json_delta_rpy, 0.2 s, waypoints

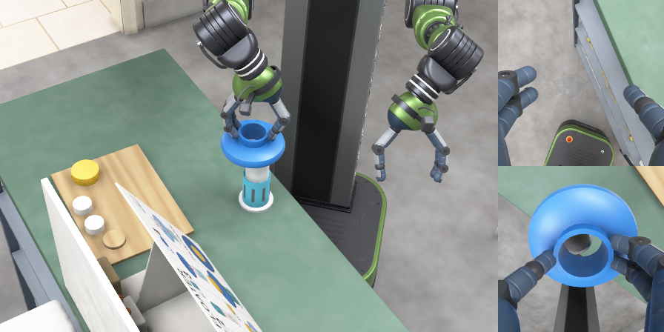R 538 -62 1097, 2 -1 -100, 3 -100 1, 50, tips 0 -32 145, 12 35 146, -12 35 146. L 547 237 1071, 45 13 -88, 29 -96 0, 86, tips 0 52 145, 12 -51 147, -12 -51 147. Base. Camera 1631 163 2145, -68 -15 -72, -23 97 3

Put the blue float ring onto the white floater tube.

{"right": {"position": {"x": -2.9, "y": 9.8, "z": -1.3}, "rotation": {"roll": 0.5, "pitch": 1.1, "yaw": 0.5}, "grip": 0.28, "thumb": {"thumb_x": 0.0, "thumb_y": 12.4, "thumb_z": -2.5}, "index": {"index_x": 0.0, "index_y": -10.8, "index_z": -1.9}, "middle": {"middle_x": 0.0, "middle_y": -10.2, "middle_z": -1.8}}, "left": {"position": {"x": 0.1, "y": -0.1, "z": 0.0}, "grip": 0.68, "thumb": {"thumb_x": 0.0, "thumb_y": 0.3, "thumb_z": -0.5}, "index": {"index_x": 0.0, "index_y": 0.3, "index_z": 0.0}, "middle": {"middle_x": 0.0, "middle_y": 0.3, "middle_z": 0.0}}}
